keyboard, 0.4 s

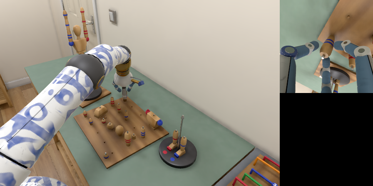R -83 558 832, -3 94 34, -81 17 -55, 36, tips 0 -26 147, 22 13 147, -22 12 146. Base. Camera 624, 0 56 83, 100 1 0

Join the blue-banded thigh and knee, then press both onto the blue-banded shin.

> x9 thumb 0 5 0 index -4 -3 0 middle 4 -2 1
